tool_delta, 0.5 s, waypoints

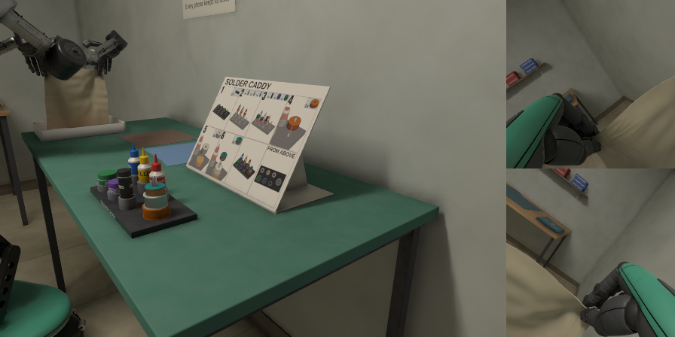R -655 79 1583, -34 88 34, -56 -47 68, 0, tips 15 42 124, 22 49 125, 6 49 126, -13 47 121, -27 49 110. L -816 76 1469, -11 88 46, 37 46 -81, 0, tips 15 -43 125, 22 -52 126, 4 -44 123, -12 -47 122, -27 -49 110. Base. Camera 334, 0 30 95, 100 0 0

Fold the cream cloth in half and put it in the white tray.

R498494526500500499500t505535481i497480490m498488493r500500500l500500500 L496512525500500500500t505464480i496524488m501506497r500499500l500500500 B500500501
